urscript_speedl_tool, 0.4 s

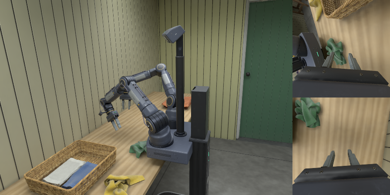R -203 581 1723, -8 96 -25, -96 -1 27, 42. L -246 645 1458, 41 81 -41, -57 58 58, 46. Base. Camera 1612, -1 28 96, 100 5 0

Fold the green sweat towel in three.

speedl(in_tool([-0.033, -0.045, -0.011, 0.06, 0.08, -0.09]), a=5) # right
rq_move(158) # right
speedl(in_tool([-0.056, -0.002, 0.068, 0.17, -0.47, -0.51]), a=5) # left
rq_move(149) # left
set_base([0.000, 0.000, 0.000])
